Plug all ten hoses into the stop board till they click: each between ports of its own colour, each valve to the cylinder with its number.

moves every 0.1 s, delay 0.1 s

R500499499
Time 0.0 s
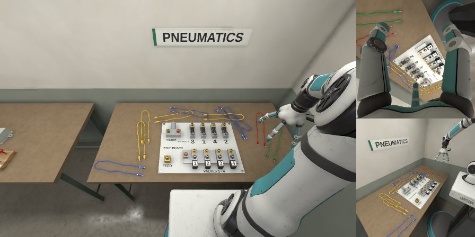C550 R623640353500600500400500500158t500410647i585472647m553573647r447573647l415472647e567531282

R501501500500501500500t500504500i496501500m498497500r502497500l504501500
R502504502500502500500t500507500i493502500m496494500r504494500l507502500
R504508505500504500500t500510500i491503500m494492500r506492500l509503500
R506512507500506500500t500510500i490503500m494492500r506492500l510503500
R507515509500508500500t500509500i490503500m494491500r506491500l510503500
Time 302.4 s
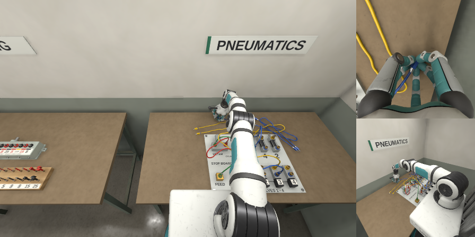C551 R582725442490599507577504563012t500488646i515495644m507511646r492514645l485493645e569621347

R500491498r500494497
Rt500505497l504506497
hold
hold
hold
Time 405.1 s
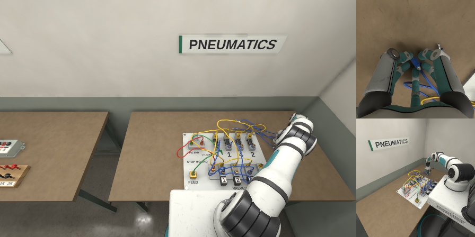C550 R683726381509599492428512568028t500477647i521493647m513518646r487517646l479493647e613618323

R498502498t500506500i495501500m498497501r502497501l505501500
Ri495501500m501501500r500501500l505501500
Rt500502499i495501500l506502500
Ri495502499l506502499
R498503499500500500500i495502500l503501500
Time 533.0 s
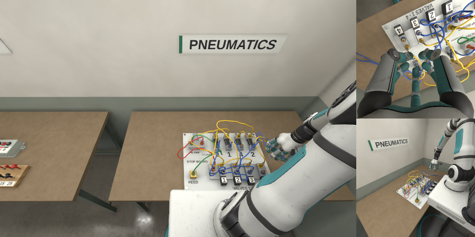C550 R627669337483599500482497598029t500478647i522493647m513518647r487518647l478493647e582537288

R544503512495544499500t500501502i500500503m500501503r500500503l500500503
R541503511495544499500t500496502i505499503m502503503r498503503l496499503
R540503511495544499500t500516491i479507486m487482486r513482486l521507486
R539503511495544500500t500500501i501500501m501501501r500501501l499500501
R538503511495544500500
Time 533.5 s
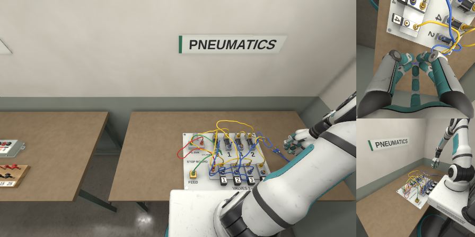C550 R652671344486599503561507579011t500485644i513496643m507510643r493510643l488496643e595547294

R537506512496544500500t500491504i511497505m507509505r494509505l489497505
R531516513496544500500t500491501i510497502m506509502r494508502l490497502
R522527514496544500500
R511538515497544500500
R502544515497543501500
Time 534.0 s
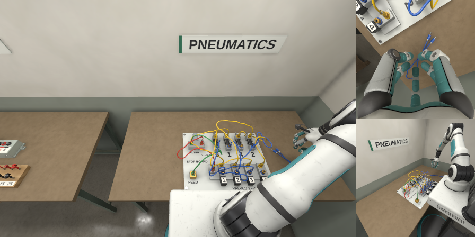C550 R670679352488599505599512506029t500477647i521493646m513518647r487518647l479493646e607561300

R497548515497540501500
R497547514498535500500
R497536511499525500500
R498522507500515500500
R499510503
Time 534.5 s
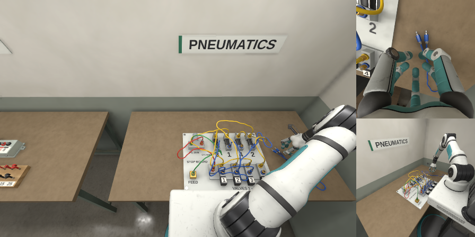C550 R671704360490599507580512441033t500475647i523492646m514520647r486520647l477493647e613577308

R499502499500501500500
hold
hold
hold
hold
R501503505500495498500
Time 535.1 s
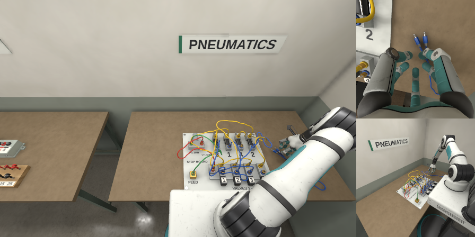C550 R671707361490599508576512437033t500475647i523492646m514520647r486520647l477493647e614579309

R503508510500490497500
R504512514499484496500
R505513515498478495500
R504515516498476494500
R504516515498477494500
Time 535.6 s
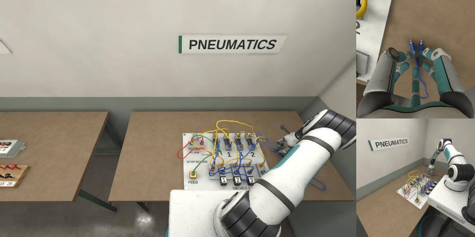C550 R674713367495600503592506461033t500475647i523492646m514520647r486520647l477493647e614586313

R504519513498483496500
R503520509499490498500
R501517504
R500511501
R499506499
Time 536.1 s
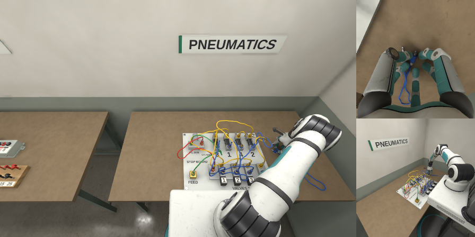C550 R676723373500600500598500482033t500475647i523492646m514520647r486520647l477493647e614599318

R500503499
R505500502
R510499504
R512500505
R511499505
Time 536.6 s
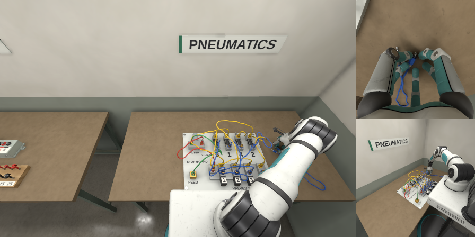C550 R679725374500600500598500482033t500475647i523492646m514520647r486520647l477493647e615603318

R505496502
R499492499
R496486498
R497481498
R498486498
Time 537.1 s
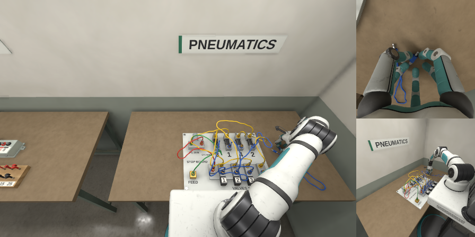C550 R681721375500600501598500482033t500475647i523492646m514520647r486520647l477493647e616604318

hold
R499499499
hold
R499497499
R499491499
R498483498500501500500
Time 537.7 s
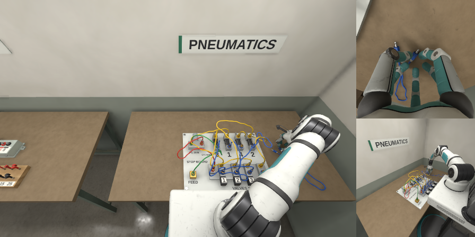C550 R680719375500600500598500482033t500475647i523492646m514520647r486520647l477493647e615601318

R494477493501507501500
R489476487502515502500
R486482482502523503500
R484489479503529504500
R484493478503529505500
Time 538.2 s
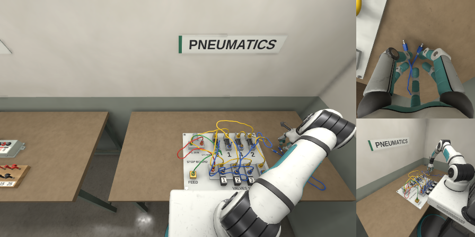C550 R676709370498600503592503461033t500475647i523492646m514520647r486520647l477493647e614587315

R484495480502527505500
R487497484501520504500
R490497488500511503500
R494497493500505501500
hold
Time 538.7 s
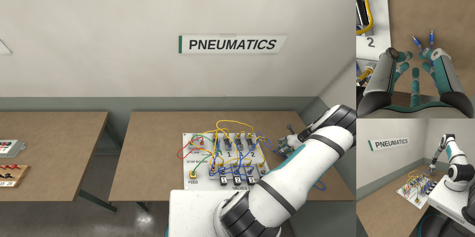C550 R669707361492599508567511427033t500475647i523492646m514520647r486520647l477493647e613577309

hold
hold
R499499499
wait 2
R499506504500499500500
R500513509500498501500
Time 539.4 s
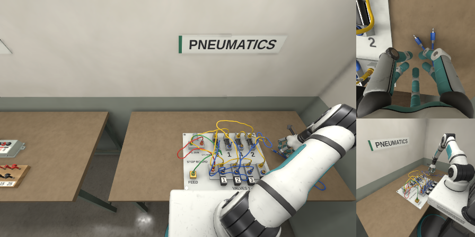C550 R669707361493599509566511426033t500475647i523492646m514520647r486520647l477493647e613576309

R500520513501497501500
R499524514501497500500
R499526512
R500525509500498500500
R499520505
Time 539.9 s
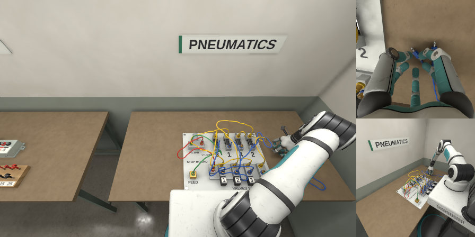C550 R669720368491599508569512429033t500475647i523492646m514520647r486520647l477493647e615588314

R499513501
R499507499
R499505499
R499503499
R499502499
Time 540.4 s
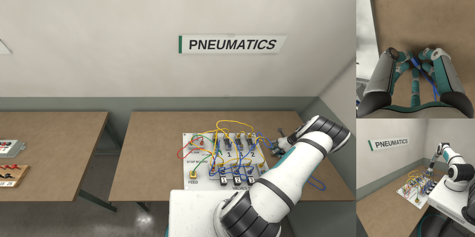C550 R669726369491599508570512430033t500475647i523492646m514520646r486519647l477493647e616595316

Rt500502500i499500500m500498500r501499500l502500500
Rt500505500i495501500m498496500r503496500l505501500
hold
R498502499t500505500i495502500m498496500r503497500l505502500
Rt500506500i495502500m498497500l505502500
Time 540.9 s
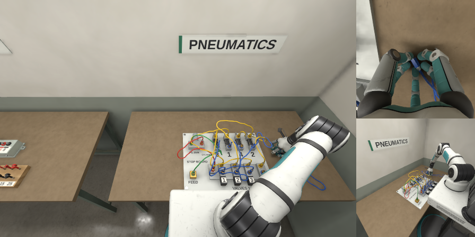C550 R669726369491599508570512430026t500478647i520493647m512516646r488516646l481493647e616596316

Ri495502500m497497500r500501500l505502500
Rt500507499i495502500m500501500l505502500
Rt500502499i495502500m500501500l505502500
Rt500502498i495502500l506502500
Ri494502499l501500499
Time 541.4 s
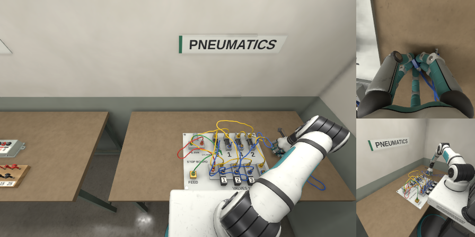C550 R669726369491599509570513430024t500481648i514496647m511516647r488517646l486496648e616596316

Rt500506498i496501498m498497499r502497499l505501497
Rt500510496i492503494m495493496r505493496l510503494
R499502498t500513495i488504492m493489494r507489494l514504492
Rt500512494
Ri489503493m493492494r507490494
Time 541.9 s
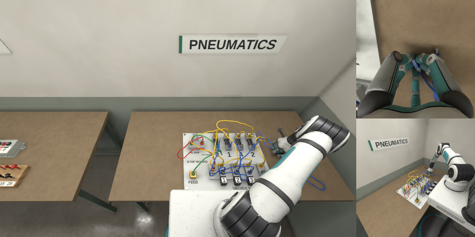C550 R669726369491599509570513430021t500482648i512497646m511513646r488516646l487497647e616596316

R500499498m493494495
R500496498
R499494498
R499491499i489501494r509491494
R499490499
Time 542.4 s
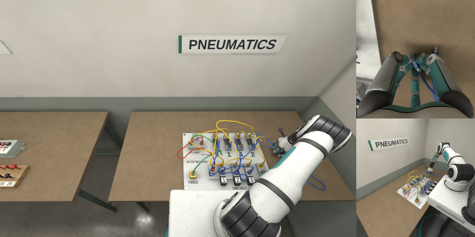C550 R669725369491599508570513430019t500484646i512498646m510513645r488515646l487497647e616595315

R499491499m492495495l514502492
hold
hold
hold
R499497499t500516491i480503487m486487489r515483487l522504485
R499495499t500524484i469507476m480478479r521474476l533507473
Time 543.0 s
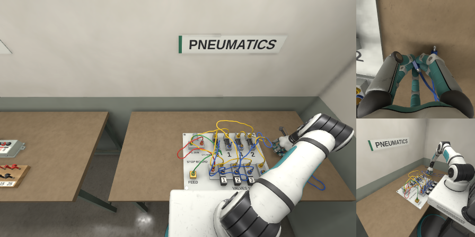C550 R669722369491599508570512430019t500484646i512497646m510513645r488515646l488497647e615592315

R499494499t500527481i466508472m477475475r523472472l536508469
R499494499t500523484i469506475m479478478r522478477l533506473
R499492499t500511492i479503485m482485485r518487486l523505484
R499489499r518488486l523504484
R499485499i478503485r519488486
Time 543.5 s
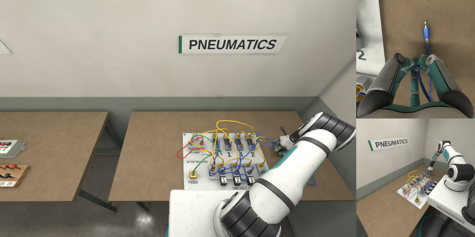C550 R669719369491599508570513430009t500492643i509498644m510511644r489510644l491497645e615589314

R499483499l524504483
R499484499
R499488499m481486484
R499493499i477503484r520488485
hold
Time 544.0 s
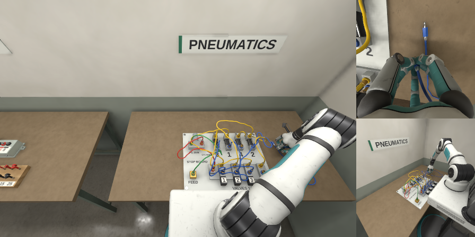C550 R669712369491599509570512430009t500492643i509498645m510511644r490510644l491497645e614585314

Ri477502484
Ri477502485l524503484
Rr520489485
Rr521489485
Ri477502484m480486484
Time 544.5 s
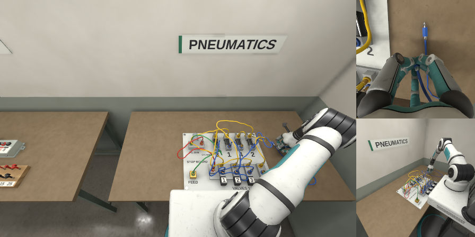C550 R669712369491599508570513430009t500491643i509497645m510511644r490511644l491497645e614585313

Rl524503483
hold
Rr521489485l524502483
hold
Ri477502484
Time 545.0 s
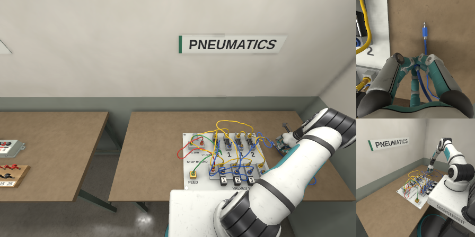C550 R669712369491599508570513430009t500492643i509497645m510511644r490511644l491497645e614585313

R499498496t500509494i481500488m481489487r519492488l521501487
R499496490t500507496i484499490m483491489r518495490l518500489
R500493480t500506497i485498492m484493491r517496492l516499491
R500490470t500506497i487498493m484494491r515496493l515498491
R498488463500498499500t500505497m485495492r512495493l514499492
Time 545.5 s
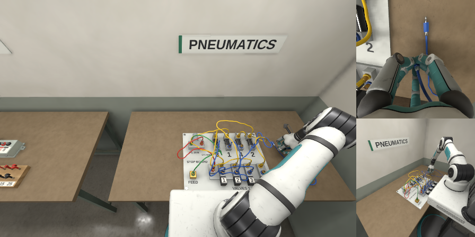C550 R669711364491599508570512430010t500490643i510496645m510511644r492513644l490496646e614582311

R496487460501493496500i487505491l514498492
R493487460500486493500t500505497m485496493r511495494
R487487463499479491500i488505492m486496493l513498493
R481487468499475489500t500506497i486504491m485494492r512494493l515499492
R476487473498474488500t500504497i488501493m487494492r512494493l512505492
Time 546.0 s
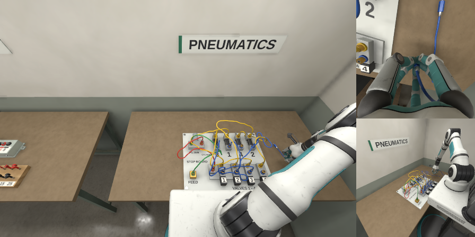C550 R666704344499600508584506446011t500490644i510497645m509512645r491513645l490496646e610566302

R471488478496474488500t500504498
R467490484495474489500m487495493r511495494l512503493
R467491488495475490500i489503493m493492494r505491494l512503492
R470492491495479491500i488504493l513503492
R472493493495483492500
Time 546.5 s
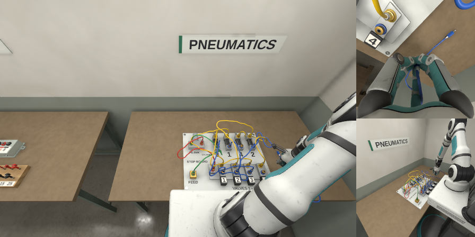C550 R652699333517598506598483493011t500491643i510497645m510512645r491513645l490497646e598550297

R473495494496485494500
R474496494496487495500
R472498494497491496500
R469501494498495498500
R475506496499498499500
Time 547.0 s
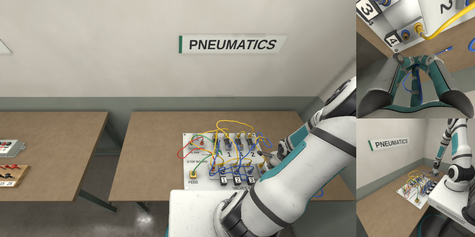C550 R637696330527596505594473521011t500491644i510497645m510511645r490513645l490497646e588544297

R484511499
R491511501
R495508501
hold
hold
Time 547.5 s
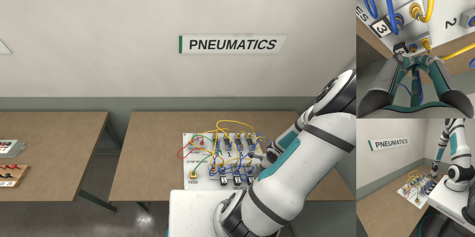C550 R628701330528596504593472523011t500491644i510497645m510511645r490513645l490497646e587545301

hold
hold
hold
hold
hold
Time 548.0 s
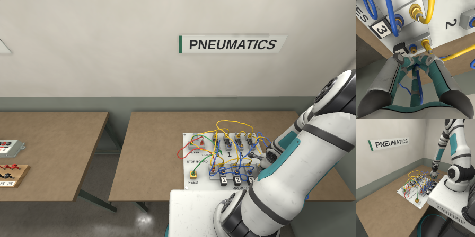C550 R628701330528596505593472523011t500491644i510497645m510511645r490513645l490497646e587545301

R500500499
hold
R500499499
hold
hold
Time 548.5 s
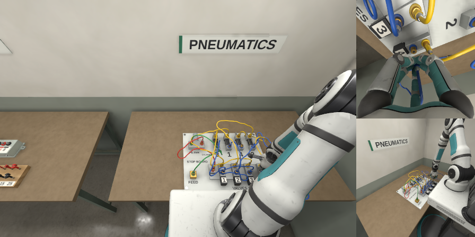C550 R628701330528596505593472523011t500491644i510497645m510511645r490513645l490497646e587546301

hold
hold
hold
R500503498499500502500t500506497i486504491m491490493r508490493l515505491
R500507498498500505500t500511493i478507484m487484487r513484487l522507484
R500508500498500504500r513483487l523507484
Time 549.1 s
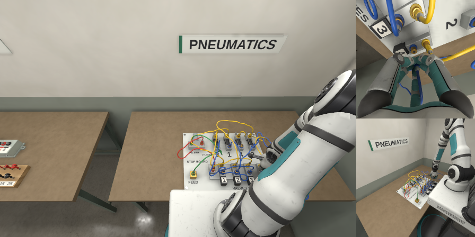C550 R628702329526596504594473523011t500491644i510497645m510511645r490513645l490497646e588546301

R500507501t500511493m486484487
R499507499
R500506499
R500505499m486484486l523507483
R500504499
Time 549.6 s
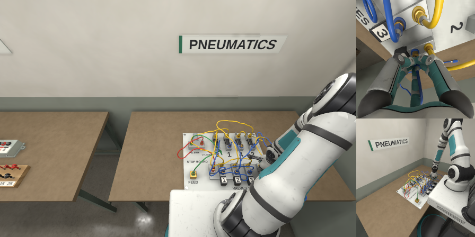C550 R628706329523597502595477523009t500492643i510497645m510511645r490512644l490497646e591549304

R500503500t500511492i477507483m486483485r513483486
R500504499t500514491i474508480m484481483r515481483l527508479
Rt500516489i472509477m482478480r517478480l529509476
Rt500517488i470509475m481477478r518477479l531509474
R500501499
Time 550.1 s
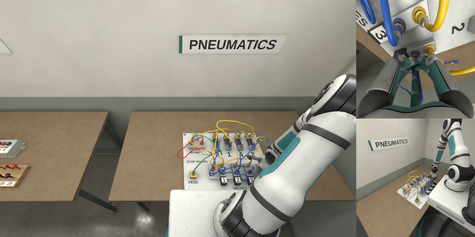C550 R628708329523597502595477523009t500492643i509498645m510510644r491512644l490498645e592551305

hold
Rt500517487i469509473m480476476r518476477l532509472
R500504499t500527476i459513454m474467459r525467460l542512453
R500508499t500529474i457513450m473466455r526465456l544513449
R500510499t500528474i457513450r526466456
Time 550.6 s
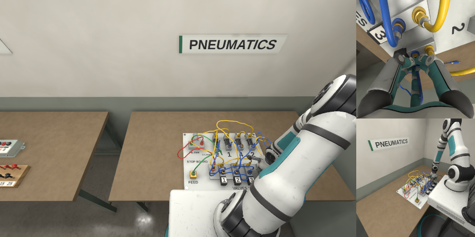C550 R628709330523597502595477523008t500493642i509498645m510510644r491511644l491498645e592551305

R501512499500500501500m473466455
R502513499l543512449
R501512499
R501514499
R502515499
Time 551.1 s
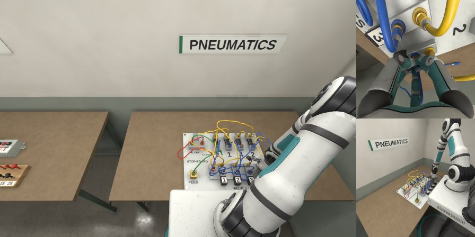C550 R629711330523597503594477523007t500495641i509499644m510510644r491511643l491499644e594553307

hold
hold
hold
R501508499
R500502499
